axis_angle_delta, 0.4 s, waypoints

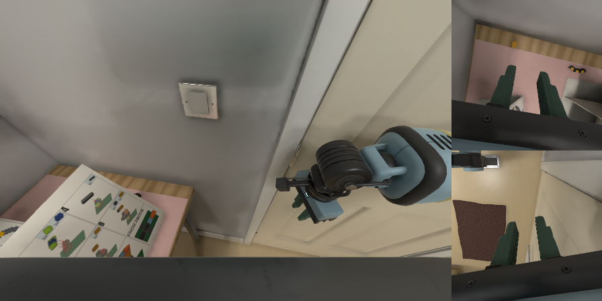R 318 -206 152, 0 1 -100, 99 17 0, 24. L 459 614 331, 33 -6 -94, -17 -99 1, 30. Base. Head 0 48. Camera 147 0 591, 67 0 -74, 0 -100 0

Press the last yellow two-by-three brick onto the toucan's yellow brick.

right position: 0.0 0.1 0.0; rotation: -0.02 -0.06 -1.00 0.6; gripper: 2.5
left position: 0.0 0.0 -3.0
base: -0.1 0.0 0.0
head: 0.6 0.1
